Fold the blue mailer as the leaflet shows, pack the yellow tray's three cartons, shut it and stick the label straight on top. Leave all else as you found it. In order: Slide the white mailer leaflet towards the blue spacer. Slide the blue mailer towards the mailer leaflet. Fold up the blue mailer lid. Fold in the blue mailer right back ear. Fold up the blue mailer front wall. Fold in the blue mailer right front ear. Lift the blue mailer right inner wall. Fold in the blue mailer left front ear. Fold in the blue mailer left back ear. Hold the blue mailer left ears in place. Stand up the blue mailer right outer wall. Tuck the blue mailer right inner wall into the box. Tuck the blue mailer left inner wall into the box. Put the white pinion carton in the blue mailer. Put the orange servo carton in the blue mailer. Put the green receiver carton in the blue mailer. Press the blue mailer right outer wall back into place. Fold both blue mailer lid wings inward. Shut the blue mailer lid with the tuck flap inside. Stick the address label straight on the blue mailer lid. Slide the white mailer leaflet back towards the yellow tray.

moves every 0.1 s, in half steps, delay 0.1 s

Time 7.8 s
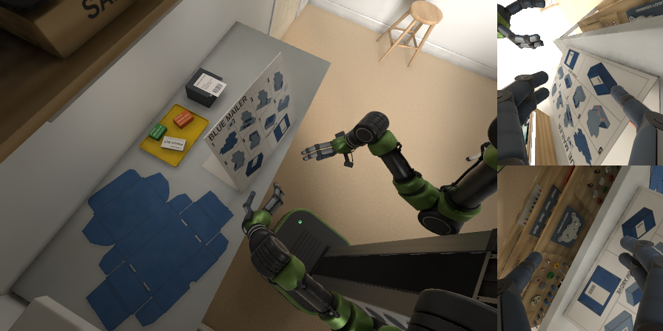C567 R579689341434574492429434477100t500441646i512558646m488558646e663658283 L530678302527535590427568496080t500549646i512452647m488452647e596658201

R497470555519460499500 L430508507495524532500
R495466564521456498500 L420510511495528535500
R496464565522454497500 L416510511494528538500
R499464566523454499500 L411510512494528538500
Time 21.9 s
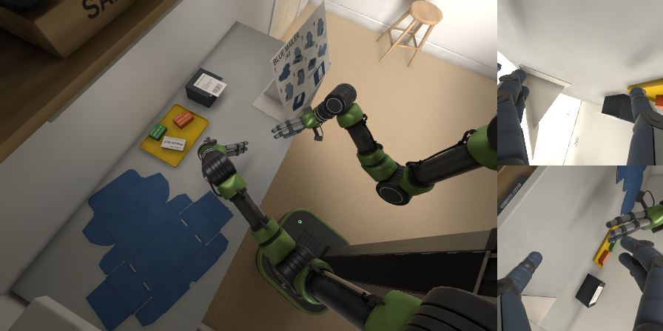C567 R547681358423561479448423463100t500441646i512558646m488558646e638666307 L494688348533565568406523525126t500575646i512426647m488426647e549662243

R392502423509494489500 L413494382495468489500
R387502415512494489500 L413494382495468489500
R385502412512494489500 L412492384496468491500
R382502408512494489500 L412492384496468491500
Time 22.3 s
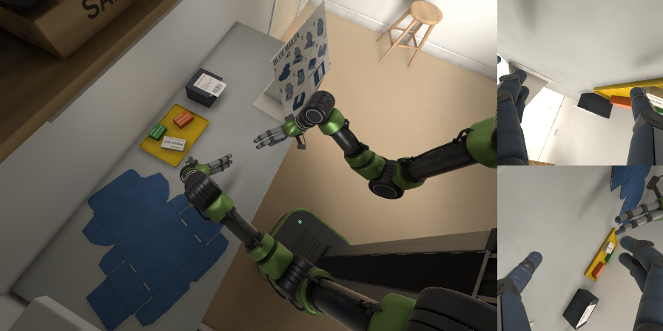C567 R528681345428566479445428458100t500441646i512558646m488558646e628665313 L479687328524565572405529506126t500575646i512426647m488426647e549663236

R381504409512494489500 L412492381496468491500
R381504409514494488500 L413492382496468491500
R382504408514494488500 L413494382496468491500
R382502408513494487500 L412492384496468491500
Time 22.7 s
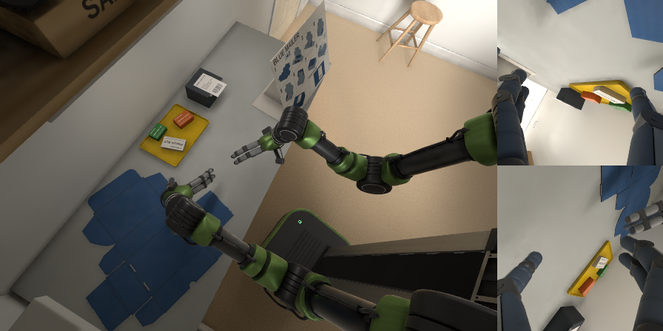C567 R510682332433572482442434452100t500441646i512558646m488558646e613662314 L464686310515565574407534489126t500575646i512426647m488426647e547663232

R382502408511494488500 L412492384496468491500
R381502409511494488500 L412492384496466491500
R382502408512494489500 L412492384496466491500
R382502408512494489500 L414492384496466491500
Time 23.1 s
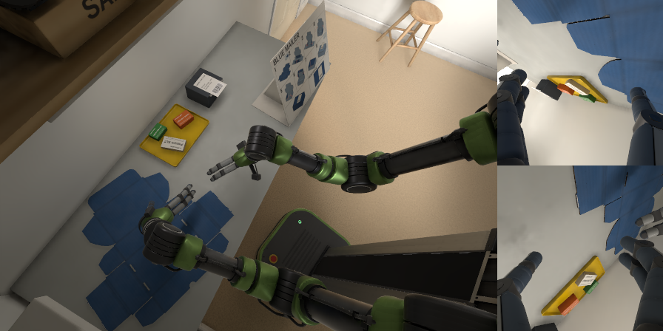C567 R493683319438577485440441446100t500441646i512558646m488558646e599658312 L452685294507566575411538475126t500575646i512426647m488426647e543662231

R383502410512494489500 L413492385496468491500
R383502410512494489500 L414492384496468491500
R390500415512494489500 L413490385496468491500
R420500436 L413490385496468491500
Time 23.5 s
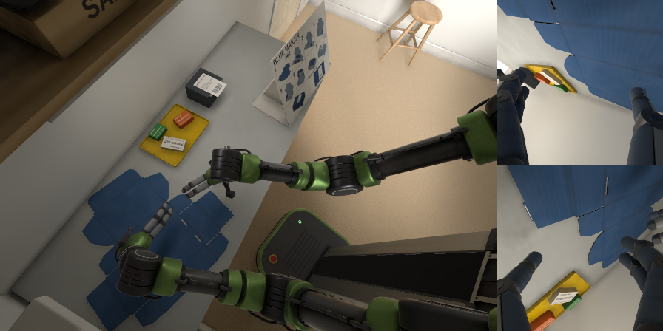C567 R472684304444582488438449440100t500441646i512558646m488558646e575643304 L436684274496567574420543457126t500575646i512426647m488426647e534660227

R455498463 L413492385496468491500
L413490385496468491500
L419490391496468491500
R503496501500500500500 L442492418496476493500
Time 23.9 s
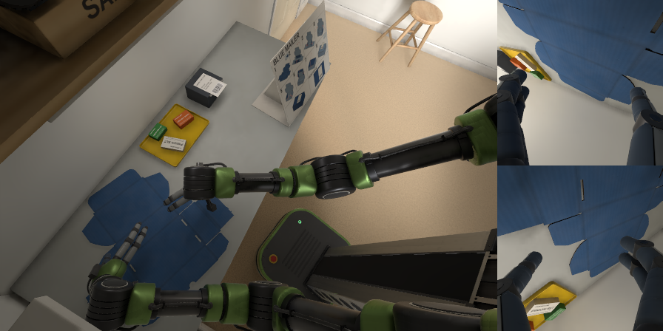C567 R464685297447584490438453438100t500441646i512558646m488558646e569637301 L423684259489569572430546445126t500575646i512426647m488426647e527657225

L467494452
hold
hold
hold
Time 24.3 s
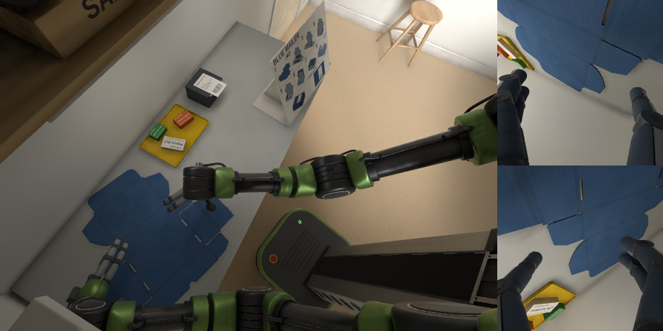C567 R464684297447584490437453438100t500441646i512558646m488558646e569636301 L416683248484570569437547438126t500575646i512426647m488426647e521654222

L503498501500500500500
hold
hold
hold
hold
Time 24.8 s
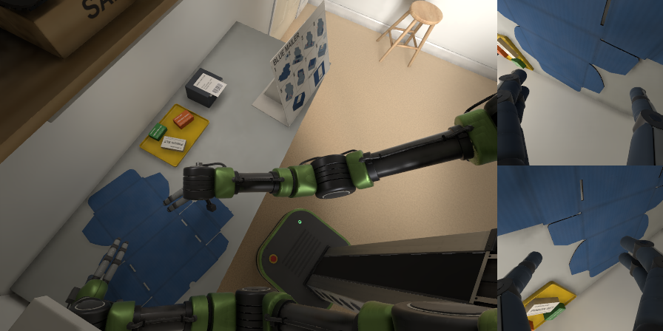C567 R464684297447584490437453438100t500441646i512558646m488558646e569636301 L416683248484570569438547438126t500575646i512426647m488426647e520653222

R504498502 L504496502
L505496504
R507498503
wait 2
R503496501
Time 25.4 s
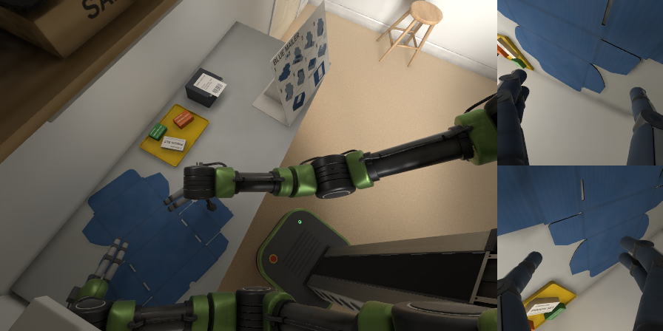C567 R465684298447584490437453438100t500441646i512558646m488558646e569637301 L416683249484570569438547438126t500575646i512426647m488426647e521654222

hold
hold
R499526496 L503524501501500502500
R497550495 L503550501
R498564489 L504562499
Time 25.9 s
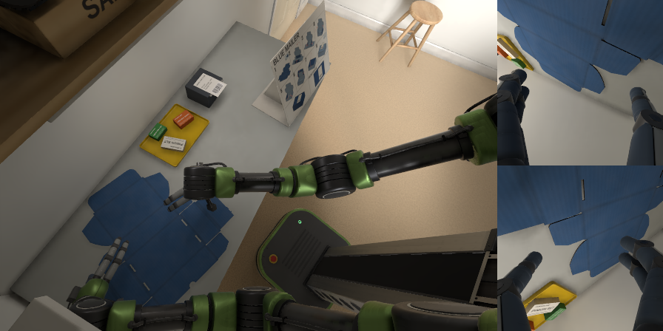C567 R464686298447584490437453438100t500441646i512558646m488558646e569637301 L416684249484570569437547438126t500575646i512426647m488426647e521654222

R502556489 L511556498499500498500
R519536489500496500500 L533534492493502493500
R540518492500492500500 L558516485484504484500
R556508493500488500500 L579506481478504479500
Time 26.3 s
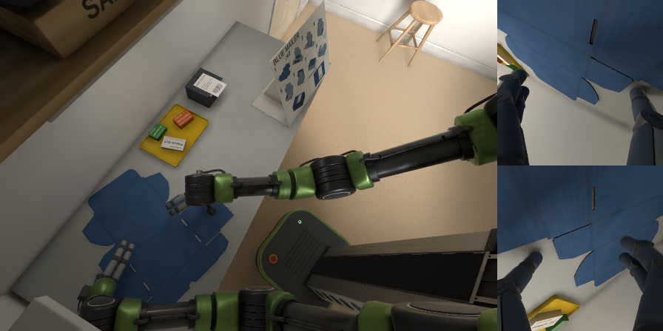C567 R465694296447584490438453437098t500443646i512558646m488558646e571638301 L419692248486572568438546437126t500575646i512426647m488426647e524655222

R565506497500488500500 L589504481478504474500
R565506500500486500500t500496499 L591504484478502471500t500500499
R566506501499486498500t500495499 L590504487481502472500
R565506504497486499500t500494499 L591504489485500474500
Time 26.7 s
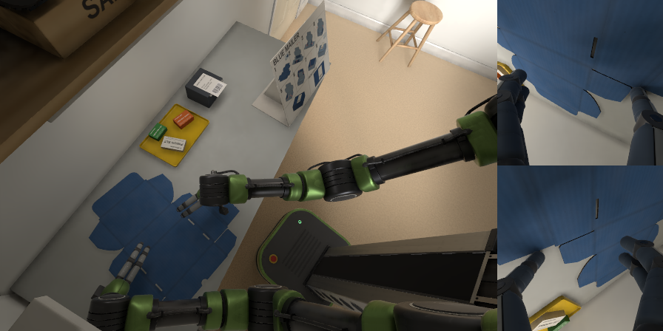C567 R474694296448584487443454432096t500445646i512558646m488558646e579646301 L432692245496581558442545432126t500575645i512426647m488426647e529658223

R565504507497486499500t500493499 L593502490489496481500
R563504511498486501500t500492499 L591502496495492486500
R562506516497486499500 L589502500499488491500
R558506521499486498500t500491498 L586502502501486494500t500499501
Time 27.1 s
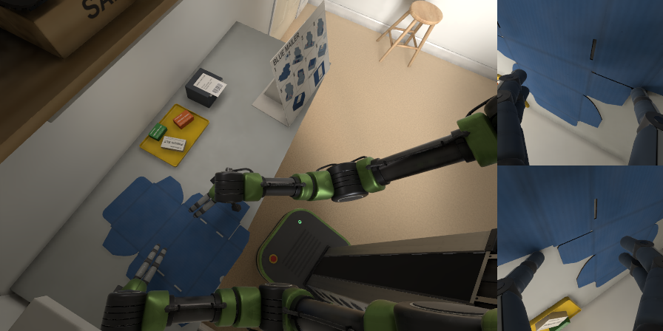C567 R482694296448584483448453429097t500444646i512558646m488558646e586650302 L443692243500584554446545429126t500576644i512426647m488426647e535660224

R556506525499486498500 L584502506501486494500
R555506528499486498500t500491498 L582502510502486496500
R553506529497486499500 L581504513502486496500
R553506532497486499500t500492499 L581504516502484496500t500498502
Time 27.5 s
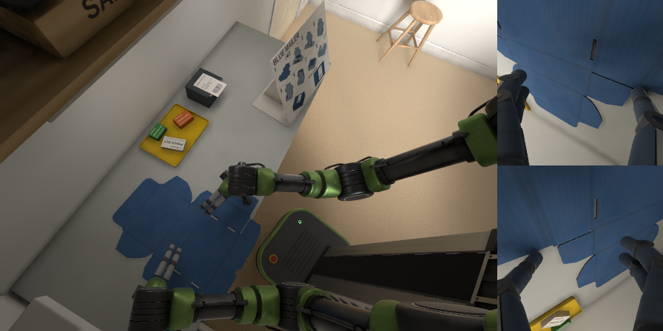C567 R491694300450584479454454424099t500442645i512558646m488558646e595656305 L456692244496585553453545425126t500576645i512426647m488426647e549664224

R552506535498486501500t500492499 L581504520502486496500
R555506538 L579504524502488496500
R559508540497492499500t500492499 L578504529t500497501
R562508542 L575504536504494495500t500496501
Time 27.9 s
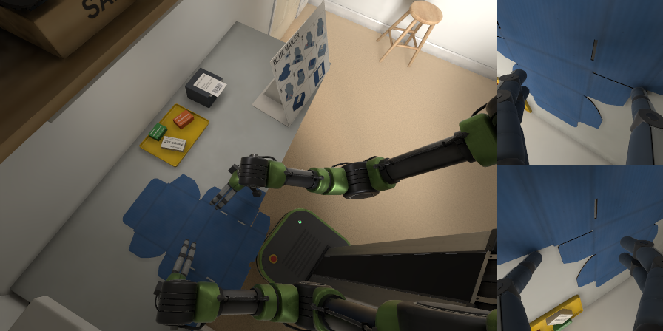C567 R497694305451584476459454422100t500441645i512558646m488558646e600658307 L466692247493585553457545422126t500577646i512426647m488426647e558665224

R562506542 L569502541
R545498535 L545492535
R524486525 L521482527
R502476518t500492498 L500472517
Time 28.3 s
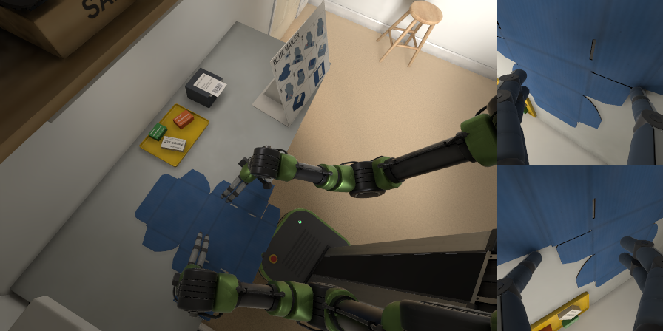C567 R505693310452584475460453421101t500440646i512558646m488558646e607661309 L475692252492585553459546421126t500574646i512426647m488426647e567666223

R491470511500500500500 L489466512t500499500
R492474506t500504500 L492472506t500501499
Rt500507501 Lt500502499
hold
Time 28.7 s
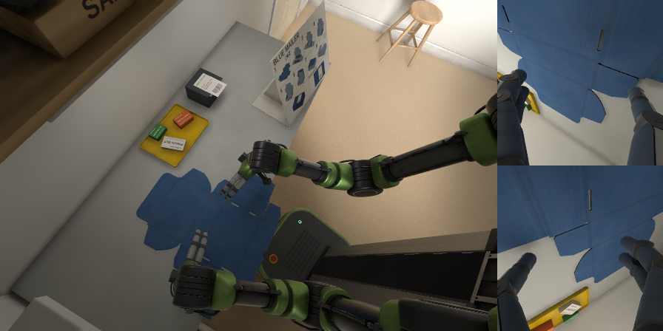C567 R504690312453584474460453421105t500435644i512558646m488558646e606660309 L474688254493584554460547421126t500573646i512426647m488426647e564666224

hold
hold
R501498502
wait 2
L503500501
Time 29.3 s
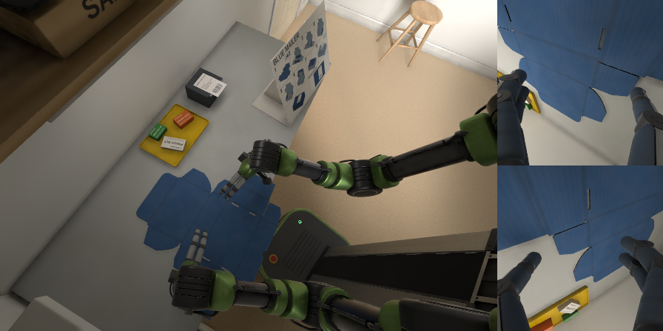C567 R504689312452584474460453421101t500440645i512558646m488558646e606660309 L474687254493584554460547422126t500575645i512426647m488426647e563666224

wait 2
L503500501
Re503494501 Le504494499
R503500501e504488499 Le506486498
Re507478500 L503500501e509476499
Re509470499 Le513468498
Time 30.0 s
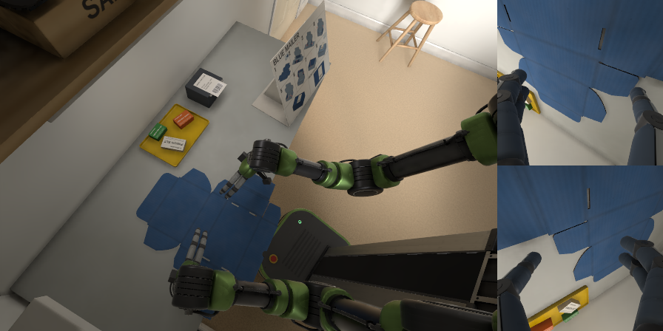C567 R504689313452584474460453421101t500440645i512558646m488558646e606659309 L474687254493584554460547422126t500575645i512426647m488426647e564664224

Re510464500 Le515460497
R502500499e512458499 L502500499e515454497
Re512452499 Le517448496
Re512448499 Le517444496
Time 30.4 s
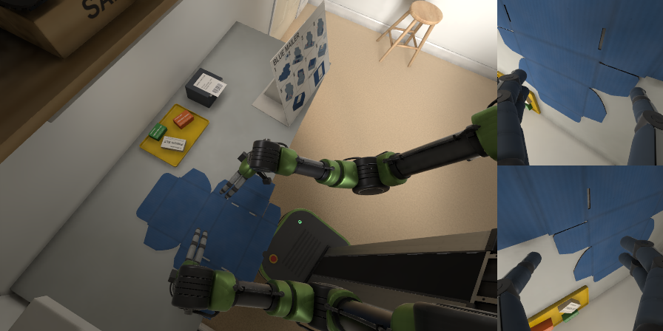C567 R504689312452584474460453421101t500440645i512558646m488558646e608653309 L474688254494584554460547422126t500575645i512426647m488426647e566658223

Re510446500 Le515442497
Re510446500 Le515442497
Re507446500 Le513442498
Re507448500 L503498501e511446498
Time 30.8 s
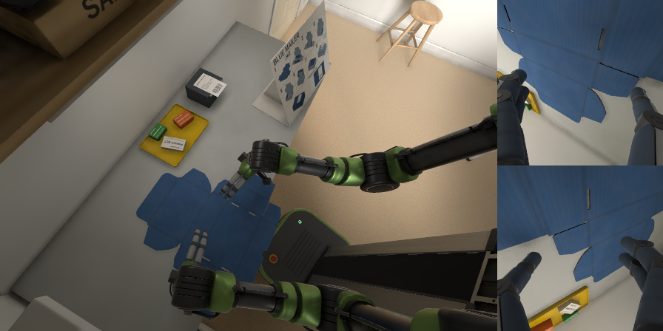C567 R504689312453584474460453421101t500440645i512558646m488558646e609644309 L474688254494584554460547422126t500575645i512426647m488426647e568649223

R503498501e504452499 L503498501e509450499
Re503458501 Le506456498
Re503464501 Le504464499
hold
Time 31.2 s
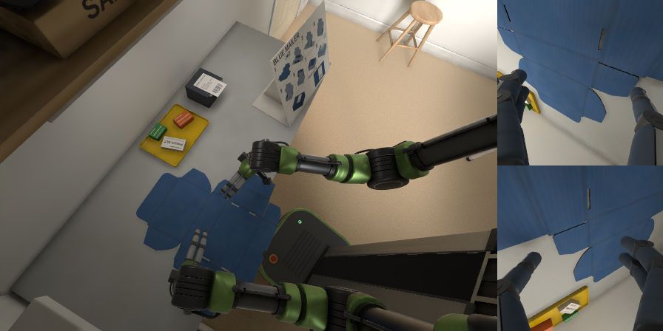C567 R504689312453584474460453421101t500440645i512558646m488558646e610639309 L474688254494584554460547422126t500575645i512426647m488426647e569643223

R503498501e500482500 L503496501e502482499
hold
hold
hold
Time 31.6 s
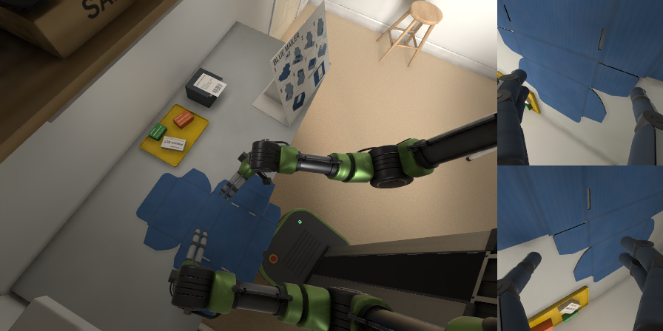C567 R504689312452584474460453421101t500440645i512558646m488558646e610635309 L474688254493584554460547422126t500575645i512426647m488426647e570639223

hold
B500500501
B495503509
B487507526
B477512545
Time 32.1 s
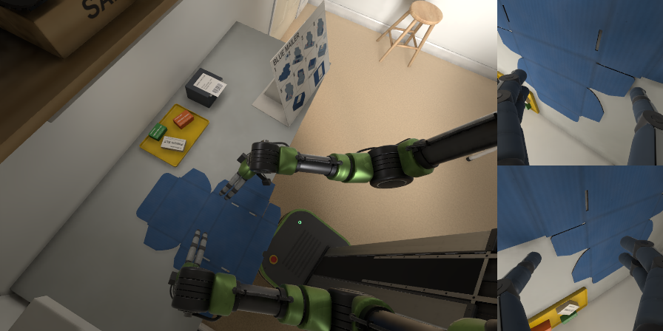C567 R503690308453584473462453420101t500440645i512558646m488558646e609635307 L475688248492584553462547420126t500575645i512426647m488426647e571639219

B471514557
B469515558
B472514551
B481510537
